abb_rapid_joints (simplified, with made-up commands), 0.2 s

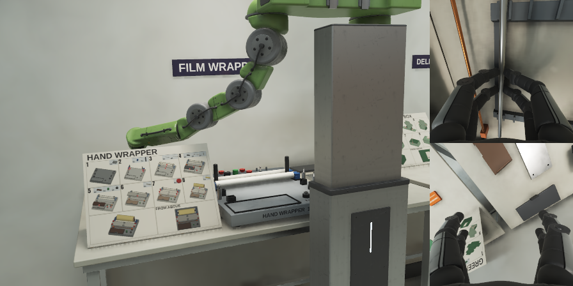R joints 35 19 70 29 105 165 14, 498 -490 314, 0 0 -100, 56 83 0, 126, tips 18 -74 147, 18 74 147, -18 74 147, -18 -74 147. L joints 49 30 24 26 141 103 -84, 395 600 23, -15 1 -99, 99 -7 -15, 5, tips 18 10 147, 18 -11 147, -18 -11 147, -18 10 147. Torso joints 835. Base. Camera -988 717 462, 94 -29 -15, -30 -95 -4
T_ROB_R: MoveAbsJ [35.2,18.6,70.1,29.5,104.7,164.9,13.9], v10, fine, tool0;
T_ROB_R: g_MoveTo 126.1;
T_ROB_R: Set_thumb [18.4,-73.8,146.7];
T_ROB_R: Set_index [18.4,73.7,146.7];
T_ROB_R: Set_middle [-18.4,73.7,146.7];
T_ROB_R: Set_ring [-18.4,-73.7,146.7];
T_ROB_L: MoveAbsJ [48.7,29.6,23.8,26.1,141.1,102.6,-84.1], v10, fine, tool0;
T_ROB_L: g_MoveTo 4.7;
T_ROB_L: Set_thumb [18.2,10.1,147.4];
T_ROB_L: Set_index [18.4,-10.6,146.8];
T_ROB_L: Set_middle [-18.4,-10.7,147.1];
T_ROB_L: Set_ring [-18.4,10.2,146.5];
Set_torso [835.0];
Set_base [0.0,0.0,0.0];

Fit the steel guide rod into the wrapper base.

T_ROB_L: MoveAbsJ [48.6,26.9,27.9,27.5,139.3,105.9,-85.8], v100, fine, tool0;
T_ROB_L: g_MoveTo 0.0;
T_ROB_L: Set_thumb [18.2,0.0,143.3];
T_ROB_L: Set_index [18.4,2.2,141.7];
T_ROB_L: Set_middle [-18.4,2.9,141.4];
T_ROB_L: Set_ring [-18.4,-1.3,141.8];
Set_base [0.1,-0.2,0.0];
